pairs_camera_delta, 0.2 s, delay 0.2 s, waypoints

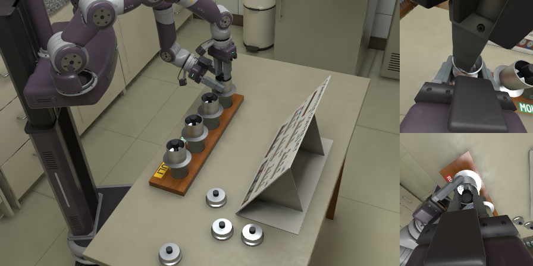R 83 -212 1678, 7 74 67, 70 44 -56, 31. L 85 -183 1705, 86 50 1, -37 64 -67, 59. Base. Camera 1137, -7 -74 -67

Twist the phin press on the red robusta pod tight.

R: position x=+0 y=+1 z=+1 rotation rx=-3.4 ry=-37.0 rz=-33.6 | L: position x=+0 y=+0 z=+0 rotation rx=+0.5 ry=-0.4 rz=-0.3 grip=-8 | base forward=+0 left=+0 turn_left=+0.0
